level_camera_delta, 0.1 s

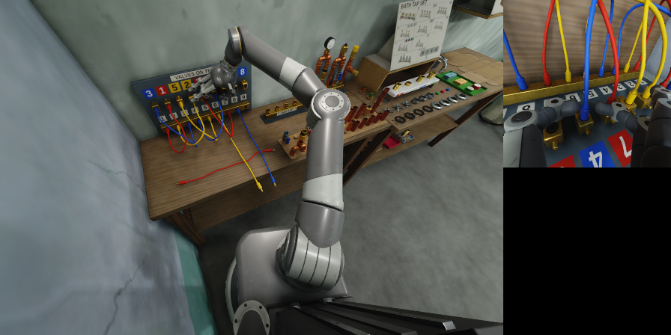R -173 515 739, -47 88 9, -82 -41 -40, 24, tips 0 -25 157, 30 112 167, 0 22 160, -30 110 169. Base. Camera 691, 0 83 56, 100 0 0

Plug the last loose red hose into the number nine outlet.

R511488479500500500502t500499500i500511491m500501500r500512491 B500500500
